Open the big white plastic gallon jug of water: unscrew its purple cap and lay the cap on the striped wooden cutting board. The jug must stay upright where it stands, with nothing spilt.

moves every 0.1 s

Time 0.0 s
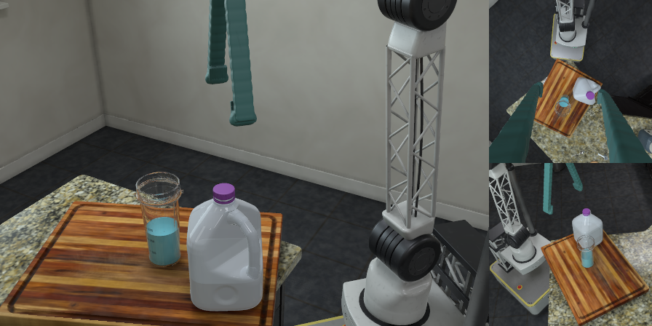C529 R492604499500600500525500403190e593564546

R500500500500500500460
R500501498500505501460
R500502495499513502460
R500504492499522501460
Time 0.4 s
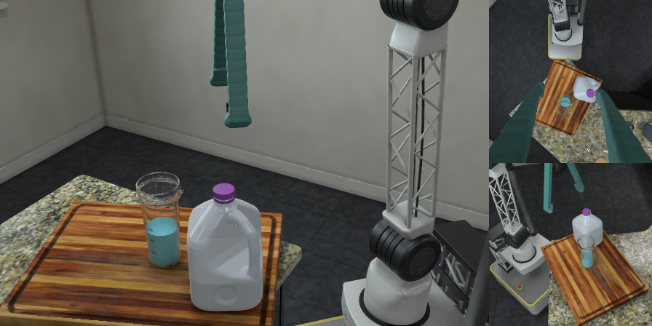C529 R492605497498600500513500401177e594564546

R499506489499529500460
R498508486500532499460
R499508485500533498460
R498509483499533499460
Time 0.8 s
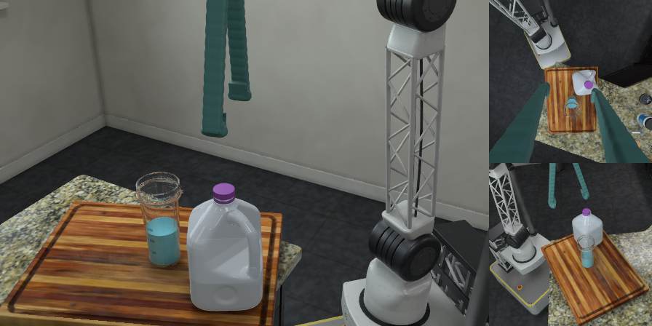C529 R491609491500600501466500406142e592565544

R498509484499533499460
R500509484499533500460
R498510483499533500460
R499509484499533500460
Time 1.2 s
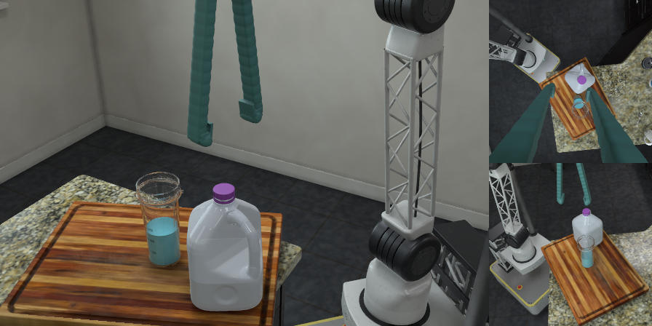C529 R491612485500600500426500432106e590565542

R498510484499533500465
R499511484499534500500
R499511484499534500500
R499512485499533500500
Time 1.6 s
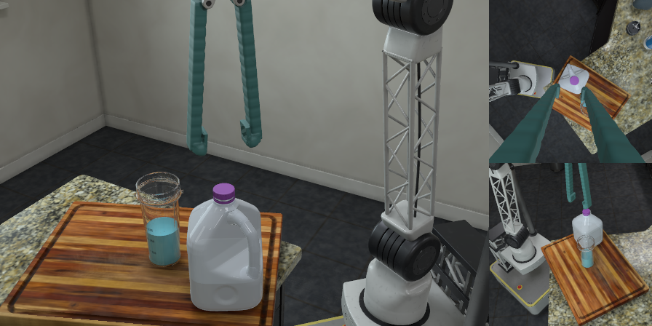C529 R490617478500600500403500475075e589565540

R499512485499533500500
R499512486499533500500
R499513487499533500500
R500513489500534500500
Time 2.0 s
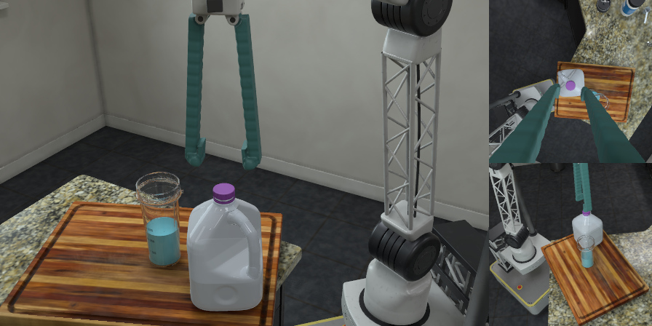C529 R490623472500600500403500523075e588566539

R500512491500534500500
R499510493499530501500
R499507496499524501500
R500504498499516500500
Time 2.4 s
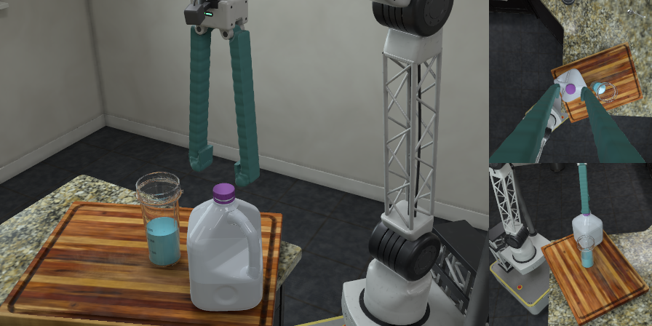C529 R489626469500600500419500559075e588566538

hold
hold
hold
R500501500500500500487
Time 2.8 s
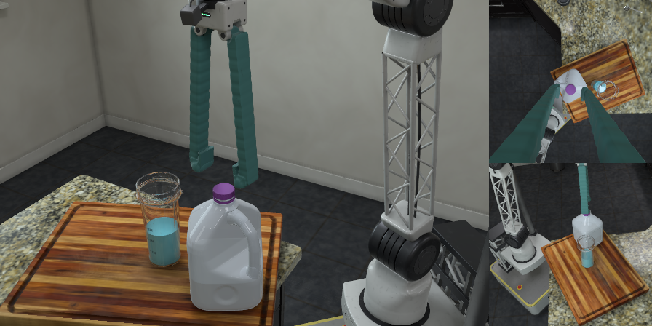C529 R489627469500600500421500562075e588566538

R500509501
R500517501500500500479
R500521501
R500519500500500501479
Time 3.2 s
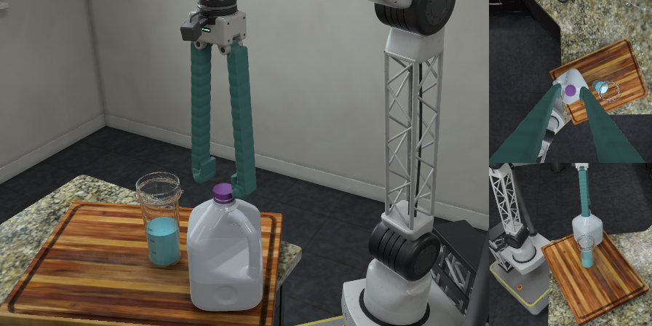C529 R489634470500600500421500562062e590565539

R500515501
R500510500
R499505500
R500502500
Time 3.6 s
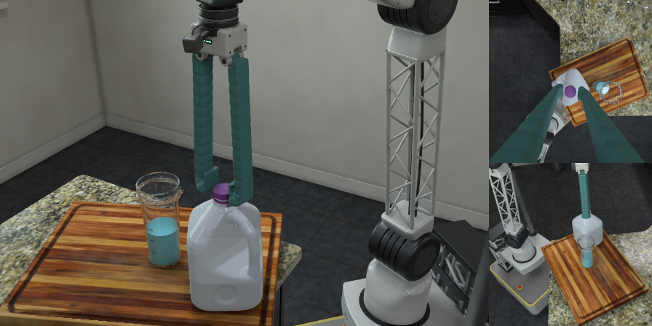C529 R489637470500600500421500562053e591565541

hold
R500500500500500500460
R500500500500500500460
R500500500500500500460
hold
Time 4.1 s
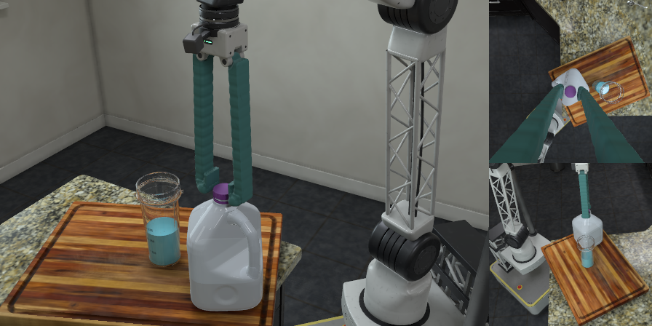C529 R489637470500600500421500562046e592565541

R500499500500500500460
R500499500500500500460
R500500500500500500490
R500500500500500500490
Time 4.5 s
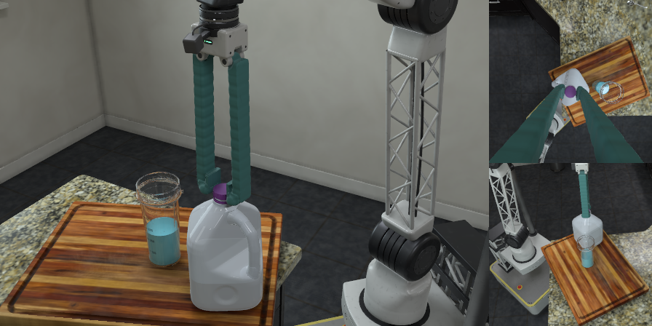C529 R489637470500600500421500562040e592565541

R500499500500500500490
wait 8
R500502500
R500505500500499500500
R500506500500491500500
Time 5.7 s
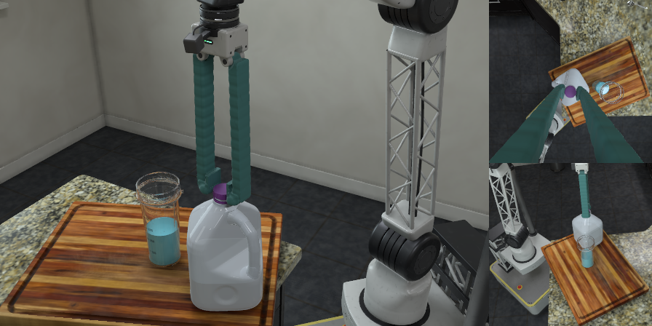C529 R489637470499600500421500561040e592565541

R500506500500482500500
R500506500500470500500
R500506500500460500500
R500506500500456500500
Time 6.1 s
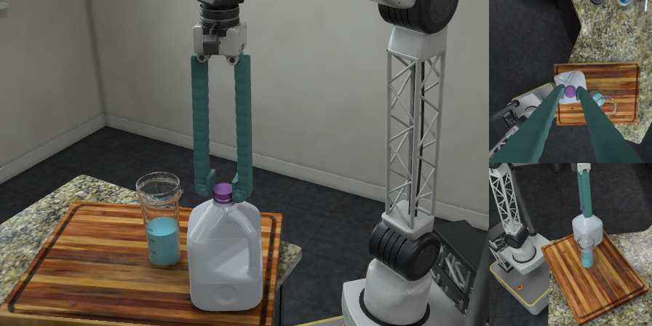C529 R489637470499600500402499520040e592565541

R500506500500457500500
R500505500500457500500
R499505500500457500500
R499505500500457500500
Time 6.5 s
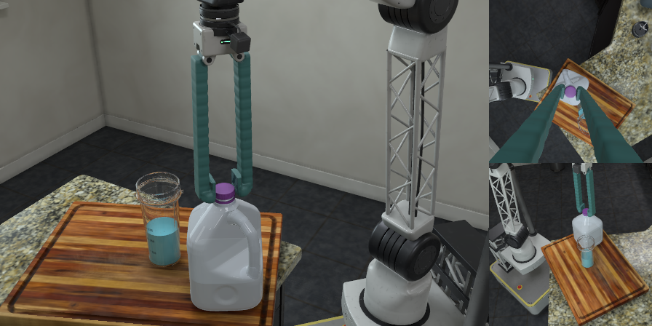C529 R489637470500600499408499460040e592565541

R499504500500458500500
R499504500500458500500
R499503500500457500500
R499503500500457500500
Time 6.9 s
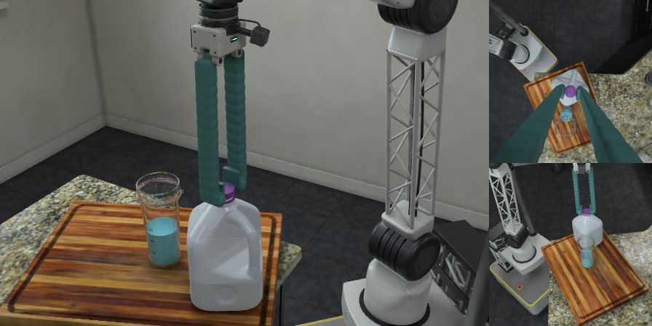C529 R489637470500600499448499415040e592565541

R499502500500457500500
R499502500500457500500
R499501500500457500500
R499501500500458500500
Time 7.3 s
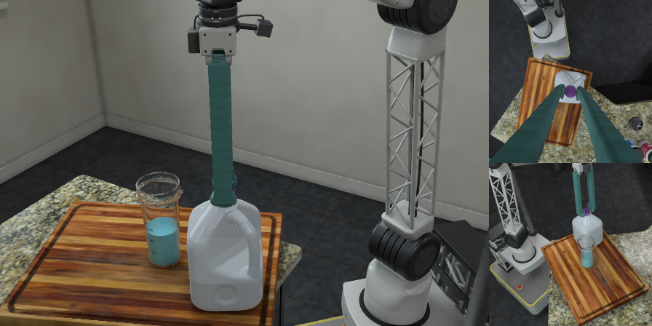C529 R489637470500600500506500400040e591565541

R499501500500458500500
R499500500500457500500
R499500500500457500500
R499500500500457500500
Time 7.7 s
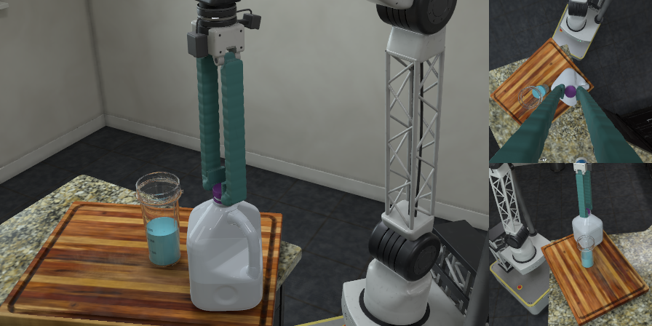C529 R489637470501600500562499422040e591565540

R500500500500457501500
R500500500500458501500
R500500500500458500500
R499500499500458500500
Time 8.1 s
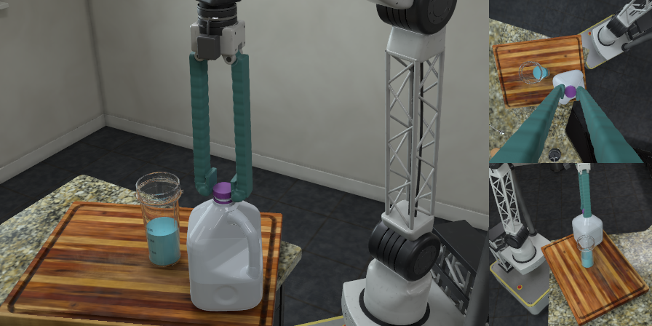C529 R489637470501600500596499471040e591565540

R499500500500458500500
R500500500500457500500
R500500500500457500500
R500500499500458500500
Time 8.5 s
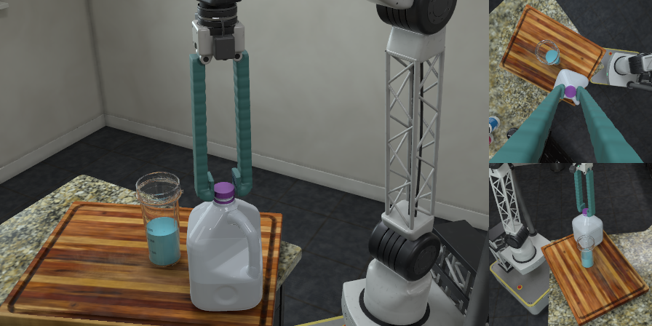C529 R489637470500600500595500532040e591565540

R500500500500459500500
R500499500500458500500
R500499500500458500500
R500499500500458500500
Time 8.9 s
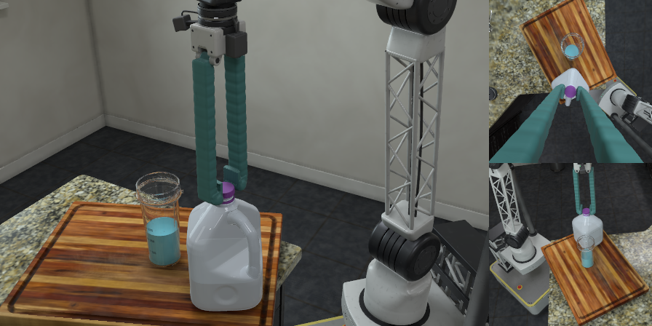C529 R489637470500600501560499580040e591565540

R500498500500462500500
R500497500500470500500
R500497500500480500500
R500498500500490500500
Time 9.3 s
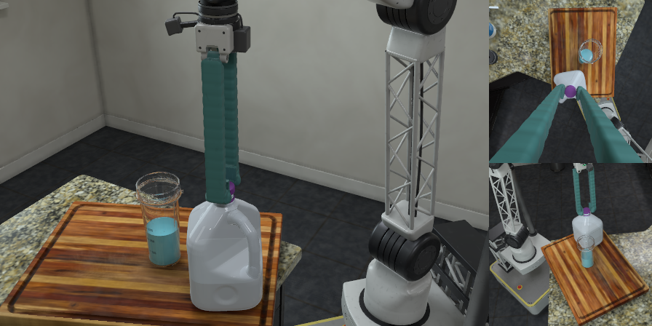C529 R489636470500600501525499597040e591565540

hold
hold
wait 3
R500501501
hold
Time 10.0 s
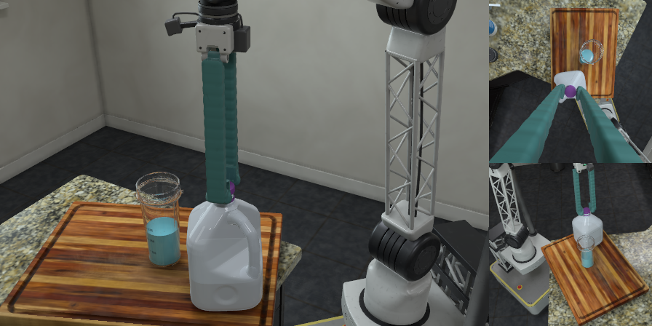C529 R489636470500600501524499597040e591565540

hold
hold
R500492500
R500484500
R497476499
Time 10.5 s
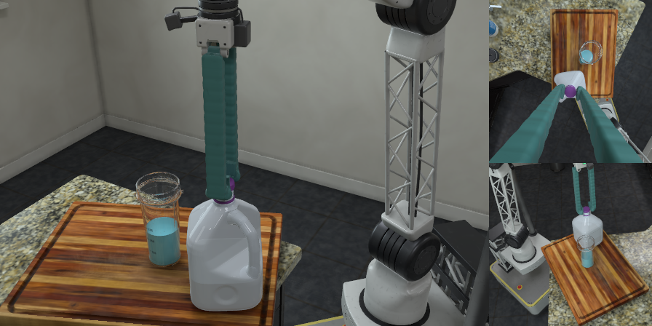C529 R489633470500600500524500597040e590565540

R491474498
R477478496500500499500
R463486494
R452495492
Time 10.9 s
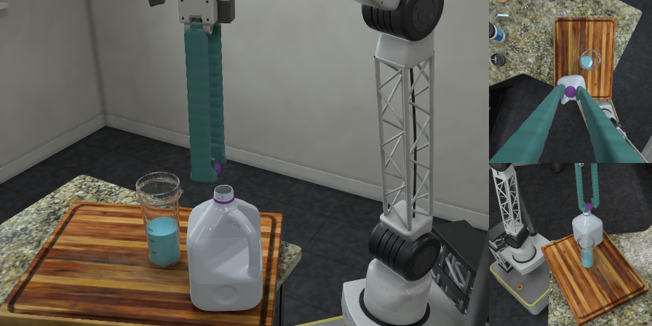C529 R480623468500600500524500597040e580567534

R448500491
R446506491
R447512492
R453523493
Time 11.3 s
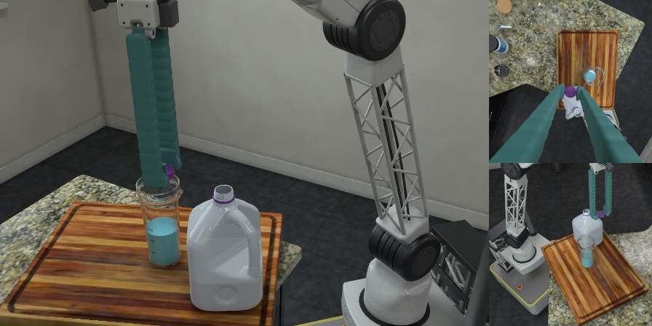C529 R459625465501600500524500597040e558574524

R460533493
R469543495
R478549496
R486551498499500502500
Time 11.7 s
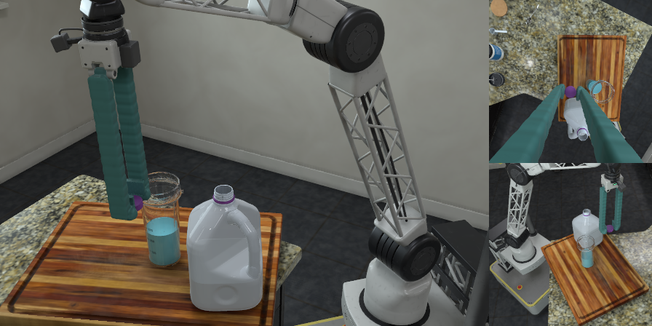C529 R445642463502600501524499597040e550578521

R492552498
R496552499
R498553499
R500554500
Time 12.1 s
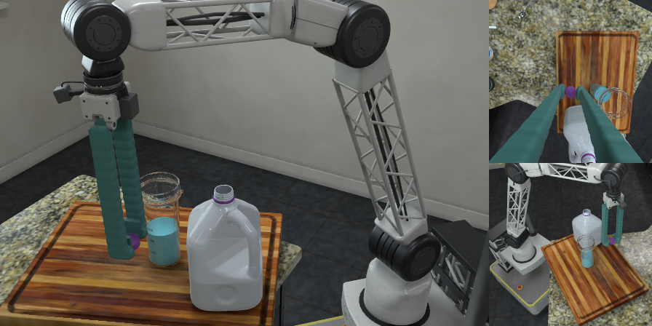C529 R442665463501600500524499597040e553576523

R501553501
R500548500
R500543500
R500536500
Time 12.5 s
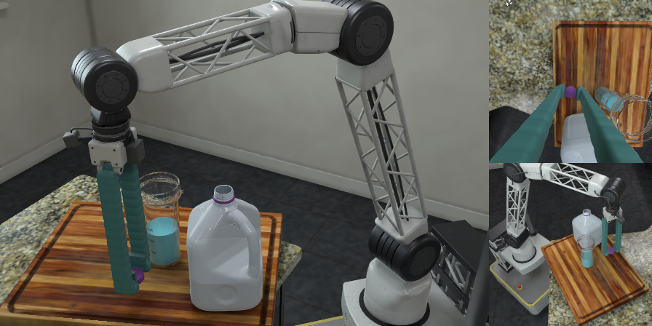C529 R442686463501600500524500597040e555576524

R500529500
R500520500
R500514500
R501508501
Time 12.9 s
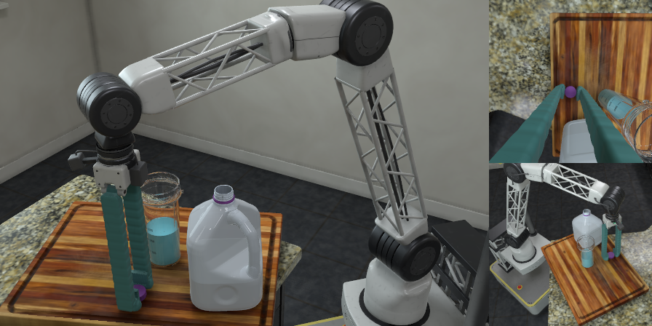C529 R442695463500600500524500597040e555576524

R500504500
R500501500
hold
R500501500
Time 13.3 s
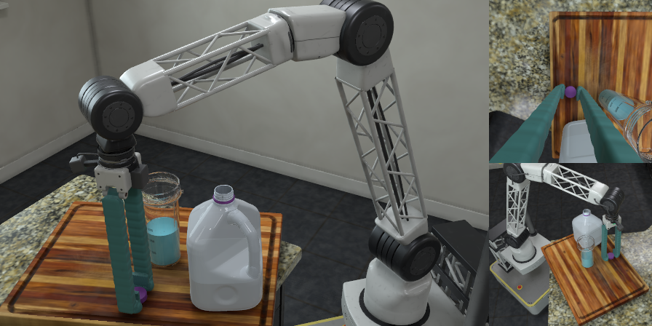C529 R442696463500600500524500597040e555576524

hold
hold
R500501500500500500516
hold
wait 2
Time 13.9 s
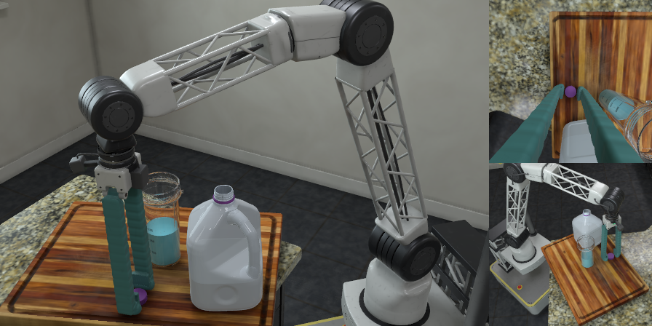C529 R443696463500600500524500597052e555576524

hold
hold
R500495500
R500484500
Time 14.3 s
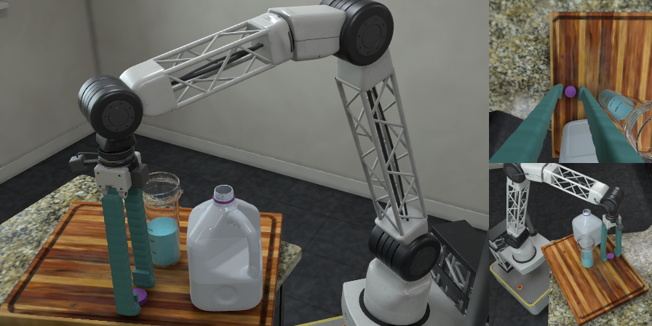C529 R442695463500600500524500597056e555576524

R500469500
R500456500
R500448500
R500444500
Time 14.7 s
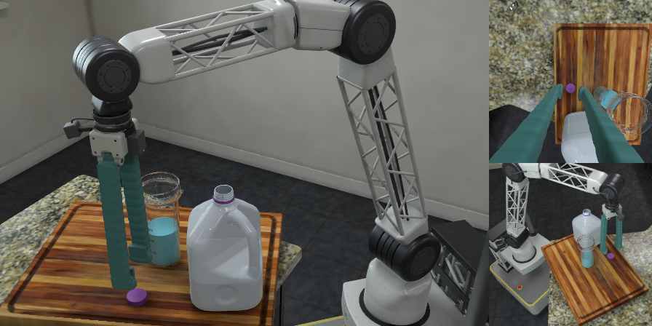C529 R442676463500600500524500597056e556575524

R500449500
R500460500
R500475500500500499500
R500489501
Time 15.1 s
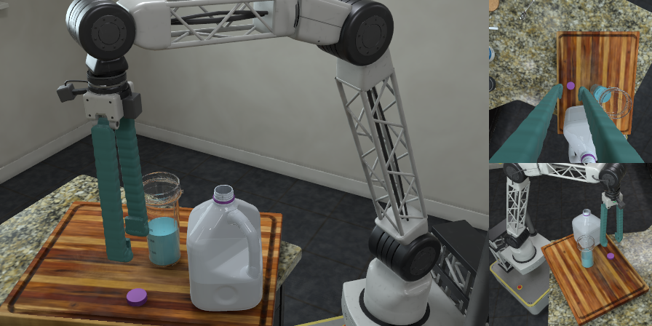C529 R442661463500600499524501597056e555576524

R500497501
hold
R500500500
hold
hold
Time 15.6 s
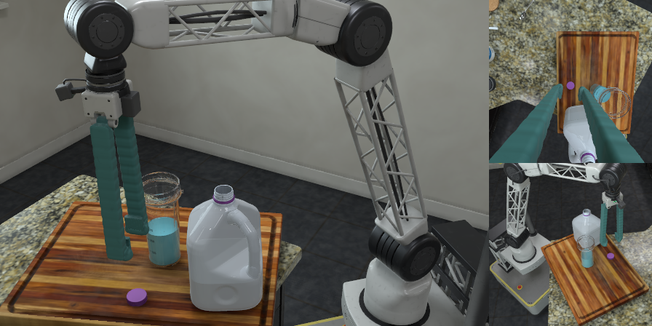C529 R442661463500600500524500597056e554576524

hold
hold
hold
hold
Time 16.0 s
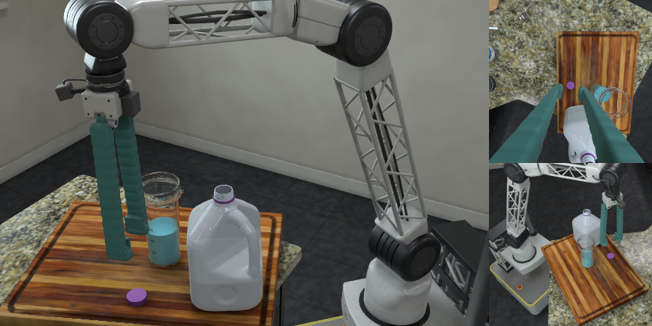C529 R442661463500600500524500597056e554576524

hold
hold
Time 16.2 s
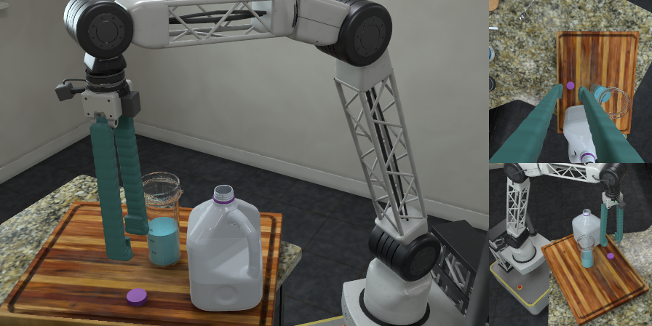C529 R442661463500600500524500597056e554576524

hold
hold
hold
hold
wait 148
done
